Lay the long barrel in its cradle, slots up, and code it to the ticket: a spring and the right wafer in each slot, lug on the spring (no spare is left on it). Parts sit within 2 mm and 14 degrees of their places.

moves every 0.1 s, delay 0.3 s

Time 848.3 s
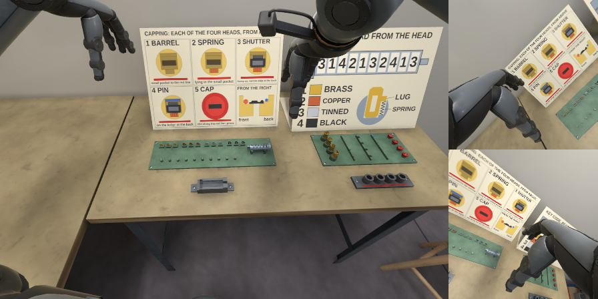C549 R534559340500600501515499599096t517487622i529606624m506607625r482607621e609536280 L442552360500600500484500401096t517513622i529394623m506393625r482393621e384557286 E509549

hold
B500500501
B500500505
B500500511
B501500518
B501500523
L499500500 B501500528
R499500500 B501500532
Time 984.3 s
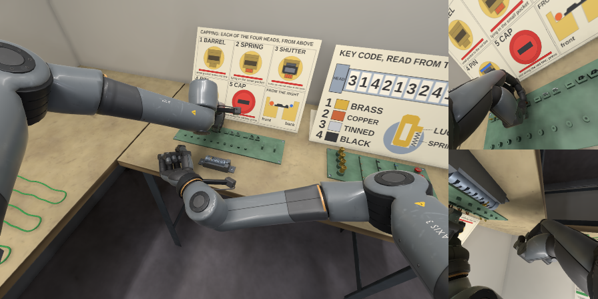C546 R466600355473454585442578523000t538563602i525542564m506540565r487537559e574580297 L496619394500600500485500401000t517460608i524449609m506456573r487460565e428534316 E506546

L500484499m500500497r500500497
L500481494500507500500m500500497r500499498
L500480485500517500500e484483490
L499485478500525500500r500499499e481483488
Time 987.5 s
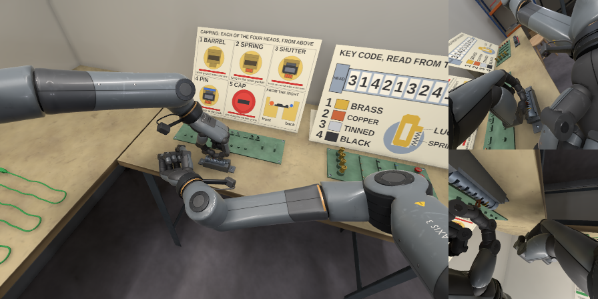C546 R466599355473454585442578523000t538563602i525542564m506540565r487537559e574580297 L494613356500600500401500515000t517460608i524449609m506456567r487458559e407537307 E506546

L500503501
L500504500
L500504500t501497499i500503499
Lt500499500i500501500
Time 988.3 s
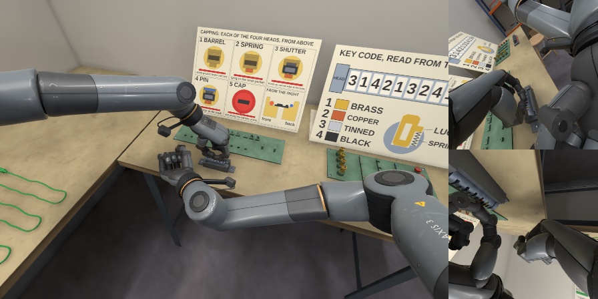C546 R466599355473454585442578523000t538563602i525542564m506540565r487537559e574580297 L494615356500600500401500515000t517461608i524449609m506456567r487458559e408538308 E506546

Lm500500503r500500503
Lm500500502r500500502
hold
hold
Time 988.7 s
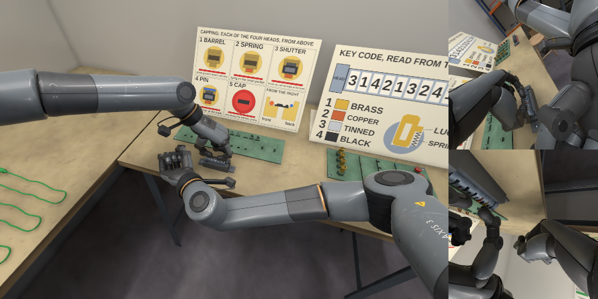C546 R466599355473454585442578523000t538563602i525542564m506540565r487537559e574580297 L494615356500600501401500515005t517469608i525439609m506456573r487460565e408538308 E506546

hold
L500497501
L499493503500497500500
L495493510500489500500
L492495518500482500500e497489496
L490498523500477500500e498487496
L488500526500474500500e499487496
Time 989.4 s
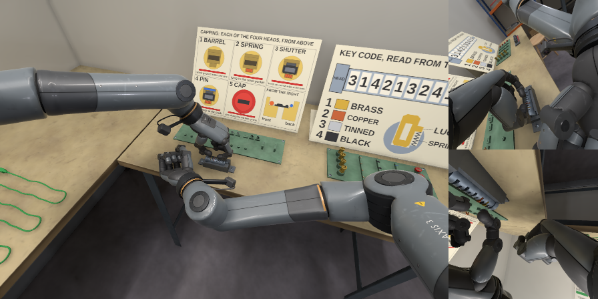C546 R466600355473454585442578523000t538563602i525542564m506540565r487537559e574580297 L494614356500600501401500513006t518469608i525438609m506456575r487460566e407537307 E506546

L488501526500474500500
L488501526501474500500
L489501526501473500500
L489501526500473500500
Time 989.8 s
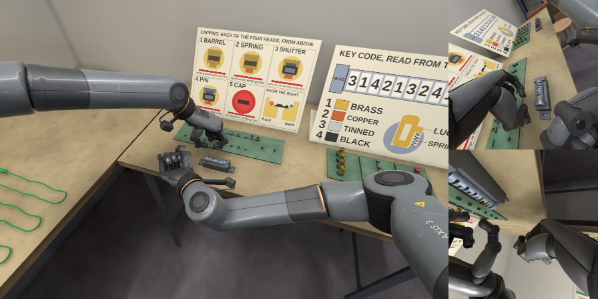C546 R466600355473454585442578523000t538563602i525542564m506540565r487537559e574580297 L490613366500600500402500481006t518469608i525438609m506456575r487460566e407533306 E506546

L489501526500474500500e514483503
L488501527501474500500
L488501527501473500500
L488501526501473500500
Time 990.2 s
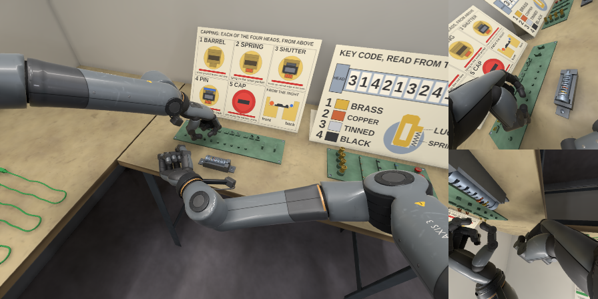C546 R466599355473454585442578523000t538563602i525542564m506540565r487537559e574580297 L485613378500600500417500444006t518469608i525438609m506456575r487460566e409527306 E506546

L488501527501473500500
L488503526500474500500
L489506524500476500500
L491509521501479500500
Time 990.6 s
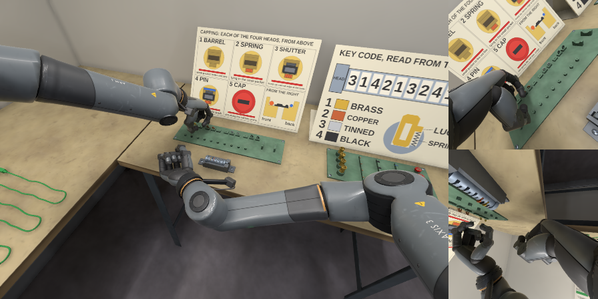C546 R466599355473454585442578523000t538563602i525542564m506540565r487537559e574580297 L480613389501600500446500416006t518469608i525438609m506456575r487460566e414524308 E506546

L495511513501486500500e510509507
L498511505501494501500
L499507501
L499503500500500500500
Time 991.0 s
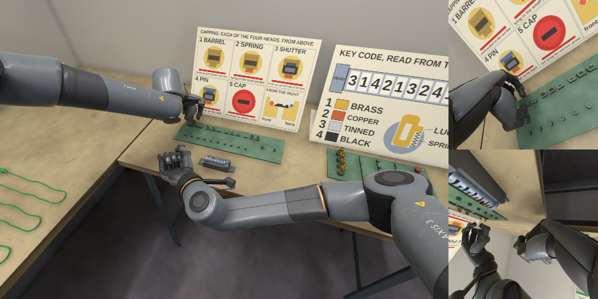C546 R466600355473454585442578523000t538563602i525542564m506540565r487537559e574580297 L475616400501600500479500402006t518469608i525438609m506456575r487460566e418529311 E506546

L500501500
hold
hold
hold
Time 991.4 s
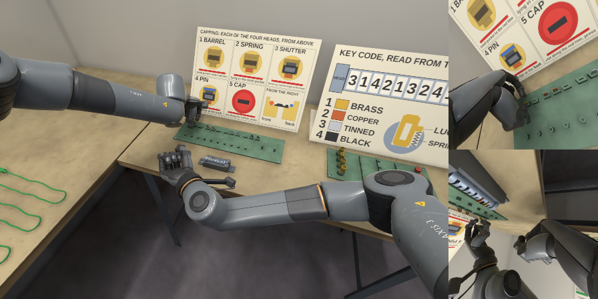C546 R466599355473454585442578523000t538563602i525542564m506540565r487537559e574580297 L475619401500600501485501401006t518469608i525438609m506456575r487460566e420531312 E506546

Lt500495500i500506500
hold
Lt500495500i500506500
Li500506500
Lt500497500i500506500
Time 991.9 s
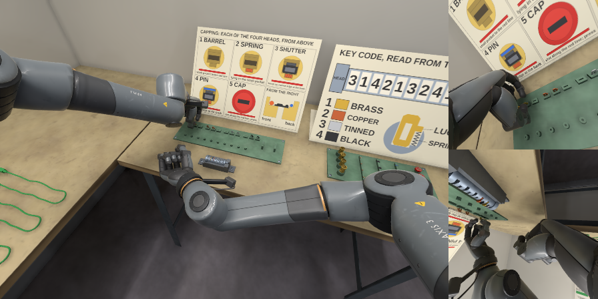C546 R466599355473454585442578523000t538563602i525542564m506540565r487537559e574580297 L475619401501600501485501401004t518468608i525439610m506456575r487460566e420531312 E506546

Lt500497499i500504499
Lt500496499
Lt500496500
Lt500500499i500502499
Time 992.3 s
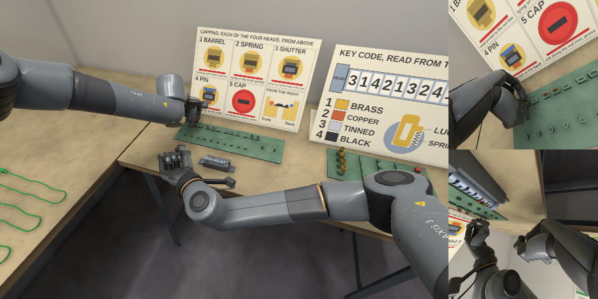C546 R466599355473454585442578523000t538563602i525542564m506540565r487537559e574580297 L475619401501600501485501401000t518463608i524448610m506456575r487460566e420531312 E506546

Lt500498499i499504498m500500498r500500499
L500498500t501497498m500500497r500500497
L500494500i500504498m500500497
L500490500m500500497r500500497
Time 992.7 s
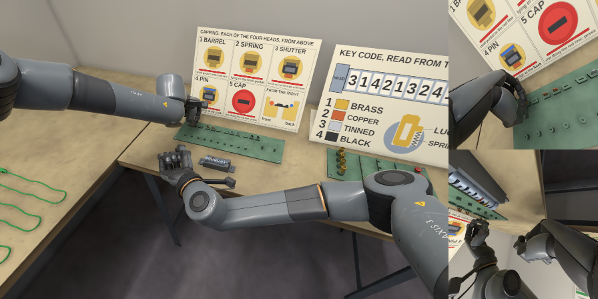C546 R466599355473454585442578523000t538563602i525542564m506540565r487537559e574580297 L475619401501600501485501401000t517461608i524449609m506456575r487460566e420531312 E506546

L501486499m500500497r500500497
L503483495500495500500m500500497
L505479488500488500500m500500497r500500497
L508482480500481500500m500500497r500499498
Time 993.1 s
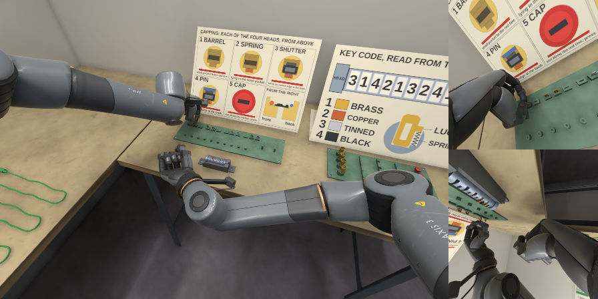C546 R466599355473454585442578523000t538563602i525542564m506540565r487537559e574580297 L475617401501600501485501401000t517461608i524450609m506456571r487460563e419530312 E506546

L511491474500475500500e507487499
L514498470500472501500r500499499
L514500470499471501500
L514500470499471500500
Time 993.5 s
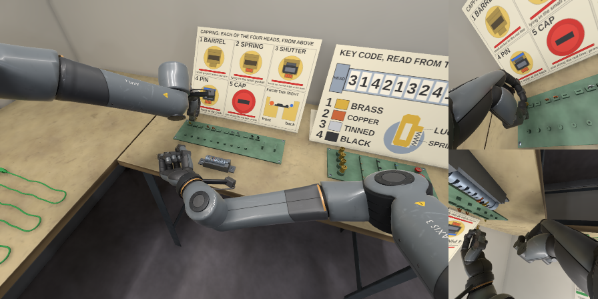C546 R466599355473454584442578523000t538563602i525542564m506540565r487537559e574580297 L477609396501600501501501400000t517461608i524450609m506456567r487459560e418525310 E506546

L513501469499470500500e523495506
L513501468500470501500e526495506
L514500469500471501500e526498506
L514500469499471500500e525500506
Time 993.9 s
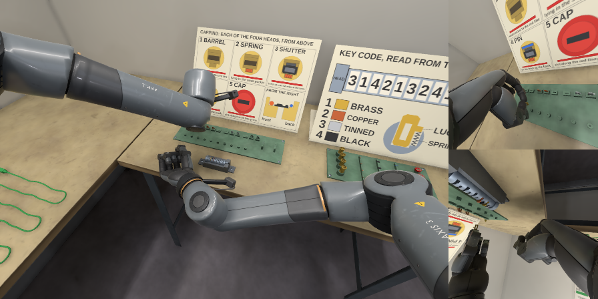C546 R466600355473454585441578523000t538563602i525542564m506540565r487537559e574580297 L482608383501600501543501410000t517461608i524450609m506456566r487458559e424522311 E506546

L514500469499470500500e525501505
L513501469499470501500e525503505
L513501470499471501500e523504504
L512502474499475500500
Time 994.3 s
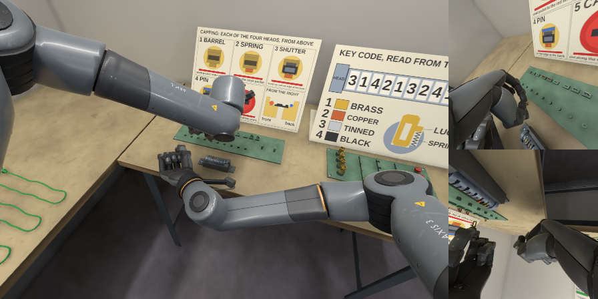C546 R466599355473454585441578523000t538563602i525542564m506540565r487537559e574580297 L487608370501600502577500437000t517461608i524450609m506456566r487458559e434521314 E506546

L509505480499481500500
L505506487499488500500
L502504495
L501502499
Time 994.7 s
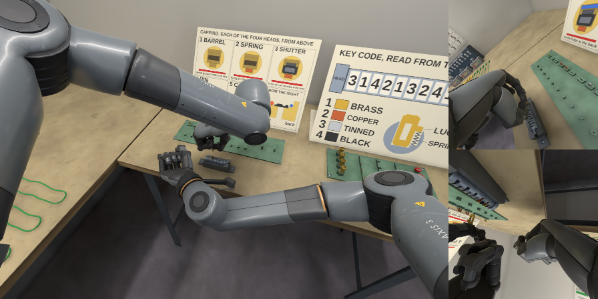C546 R466600355473454585441578523000t538563602i525542564m506540565r487537559e574580297 L493609357500600502596500474000t517461608i524450609m506456566r487458559e443522315 E506546

hold
hold
L500500500500499500500
hold
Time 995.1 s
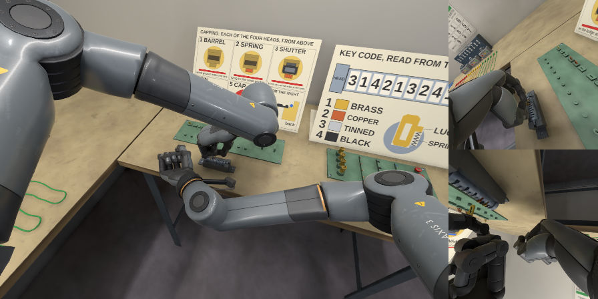C546 R466600355473454585442578523000t538563602i525542564m506540565r487537559e574580297 L494610354500600501599500484000t517461608i524450609m506456566r487458559e446524316 E506546

hold
L500503499
L500505499
L500505500
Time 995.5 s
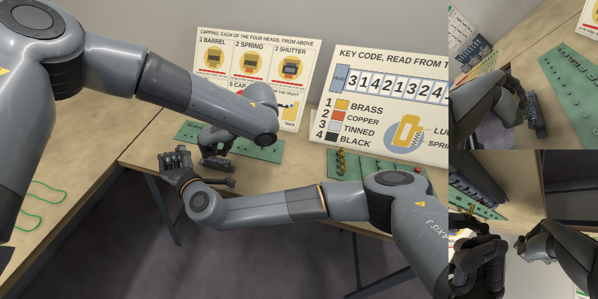C546 R466600355473454585442578523000t538563602i525542564m506540565r487537559e574580297 L494611354500600501599500485000t517461608i524450609m506456566r487458559e446524316 E506546

L500504501
L500503500
L500502500
L500501500
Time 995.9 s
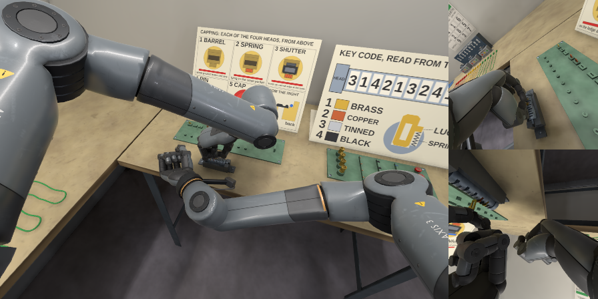C546 R466600355473454585442578523000t538563602i525542564m506540565r487537559e574580297 L494612354500600501599500485000t517461608i524450609m506456566r487458559e446525316 E506546

hold
hold
L500502499
L500504499
L500505500
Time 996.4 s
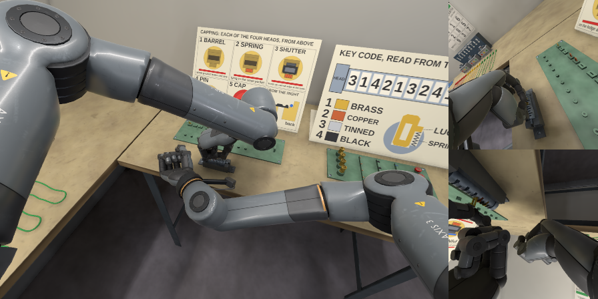C546 R466600355473454585442578523000t538563602i525542564m506540565r487537559e574580297 L494613354500600501599500485000t517461608i524450609m506456566r487458559e446525316 E506546

L500504500t500498499i500501498m500500502r500500502
Lt500499499i500499499m500500505r500501505
Lt500503500i500495500m500500506r500501505
Lt500509500i501491500m500500506r500501505
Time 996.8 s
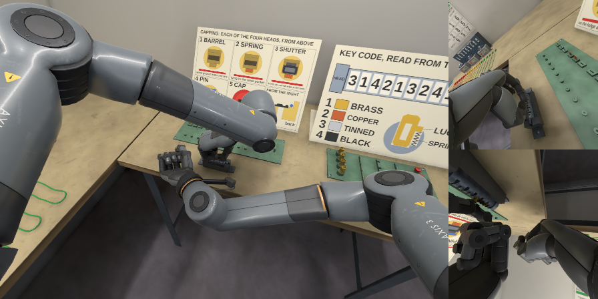C546 R466600355473454585442578523000t538563602i525542564m506540565r487537559e574580297 L494615354500600501599500485000t517461608i524450609m506456566r487458559e446526317 E506546

Li501491500
Lt500505500r500500502
Lm500500501r500500501
hold
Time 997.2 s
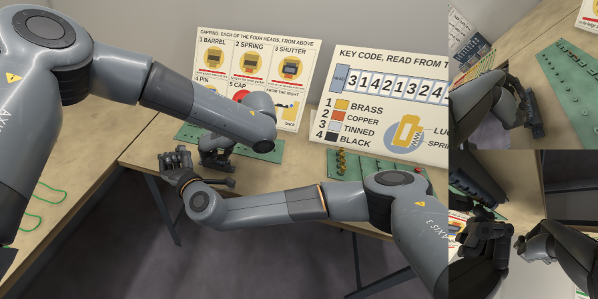C546 R466600355473454585442578523000t538563602i525542564m506540565r487537559e574580297 L494615354500600501599500485000t517466607i525443609m506456573r487460565e447526317 E506546

hold
L500497500500501500500
L501494502500503500500
L503493509500511500500
L506494516500520500500
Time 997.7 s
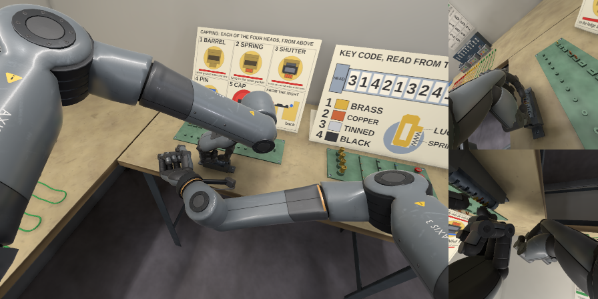C546 R466600355473454585442578523000t538563602i525542564m506540565r487537559e574580297 L494615354500600501599500485005t517469607i525439609m506456575r487460566e446526317 E506546

L507497519500524500500e499496499
L507500520500526500500e498496499
L507501520500526500500
L508501520501526500500
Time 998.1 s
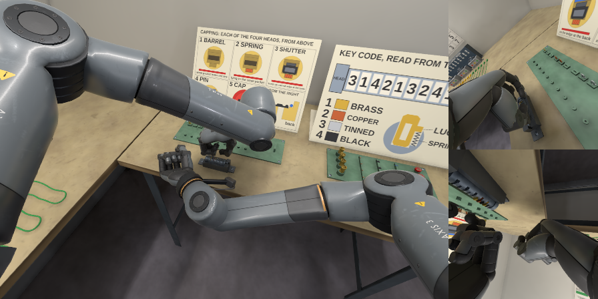C546 R466600355473454585442578523000t538563602i525542564m506540565r487537559e574580297 L496613359500600501593500464005t517469607i525439609m506456575r487460566e446525316 E506546

L507502521501526500500
L507502521500527500500
L508501520500527499500e491499499
L508501520500526499500
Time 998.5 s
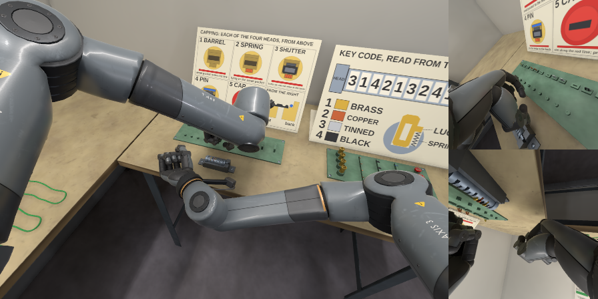C546 R466600355473454585442578523000t538563602i525542564m506540565r487537559e574580297 L499613368500600501573501431005t517469607i525439609m506456575r487460566e444524316 E506546

L508501520501526499500
L507501521501526499500
L507501521500526499500
L507502520500526500500e493504500
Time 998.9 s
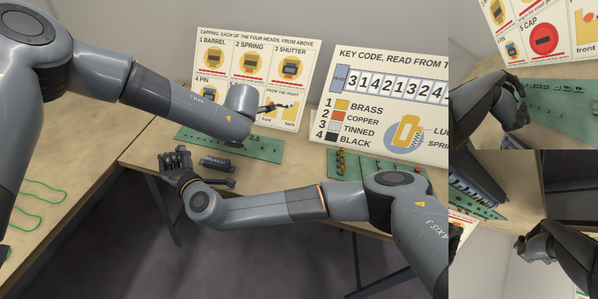C546 R466600355473454585442578523000t538563602i525542564m506540565r487537559e574580297 L503613377500600500540500409005t517469607i525439609m506456575r487460566e440525316 E506546

L507505520501525499500e497505501
L506508518501522499500
L503511511500514499500
L501511505500506499500
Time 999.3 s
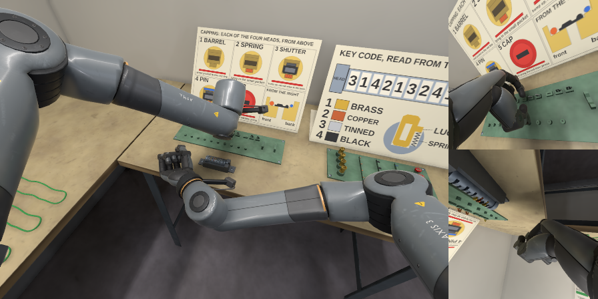C546 R466600355473454585442578523000t538563602i525542564m506540565r487537559e574580297 L506614386500600501503501400005t517469607i525439609m506456575r487460566e437527316 E506546

L501508501
hold
hold
hold
